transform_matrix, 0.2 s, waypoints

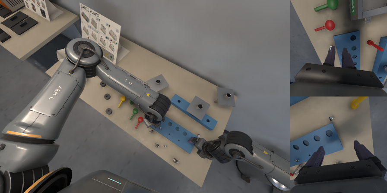R 272 -281 79, 0 0 -100, -45 -89 0, 94. L 322 12 115, 1 0 -100, 79 -61 1, 25. Base. Head 19 69. Camera 213 18 783, 34 12 -93, 32 -95 0
right matrix: 0.894 -0.448 0.005 0.272 -0.448 -0.894 -0.001 -0.281 0.005 -0.001 -1.000 0.079; gripper: 0.094
left matrix: 0.609 0.793 0.009 0.322 0.793 -0.609 -0.004 0.012 0.002 0.010 -1.000 0.115; gripper: 0.025
base: 0.000 0.000 0.000
head: 0.330 1.198

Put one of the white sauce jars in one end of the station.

right matrix: 0.896 -0.444 0.017 0.272 -0.444 -0.896 0.003 -0.282 0.014 -0.010 -1.000 0.080
left matrix: 0.608 0.794 -0.004 0.328 0.794 -0.608 -0.006 0.088 -0.007 0.001 -1.000 0.145
head: 0.329 1.195
